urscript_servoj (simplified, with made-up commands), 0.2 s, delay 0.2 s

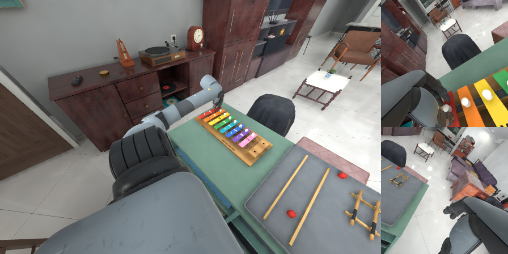R joints -31 69 75 126 94 -99 12, 336 -502 365, 0 0 -100, 100 0 0, 96, tips 17 -13 122, 29 106 123, 6 107 125, -18 107 121. L joints 9 56 4 84 45 -64 18, 567 599 62, -1 -1 -100, -93 -36 1, 20, tips 17 -28 123, 25 -65 125, 6 -65 124, -13 -41 63. Torso joints 600. Base. Head 62 46. Camera 88 71 576, 33 61 -72, 88 -47 0
right: servoj([-0.5378, 1.2033, 1.3069, 2.2033, 1.6468, -1.7239, 0.2033])
right: rq_move(0)
right: set_thumb([0.017, -0.013, 0.122])
right: set_index([0.029, 0.106, 0.123])
right: set_middle([0.006, 0.107, 0.125])
right: set_ring([-0.018, 0.107, 0.121])
left: servoj([0.1528, 0.9854, 0.0778, 1.4617, 0.7855, -1.1086, 0.3078])
left: rq_move(201)
left: set_thumb([0.017, -0.028, 0.123])
left: set_index([0.025, -0.065, 0.125])
left: set_middle([0.006, -0.065, 0.124])
left: set_ring([-0.013, -0.041, 0.063])
set_torso([0.600])
set_base([0.000, 0.000, 0.0000])
set_head([1.0819, 0.8022])

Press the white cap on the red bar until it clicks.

left: servoj([0.1549, 0.9937, 0.0853, 1.4713, 0.7918, -1.1235, 0.3097])
left: set_index([0.026, -0.065, 0.125])
left: set_ring([-0.013, -0.040, 0.066])
set_base([0.000, 0.000, 0.0002])
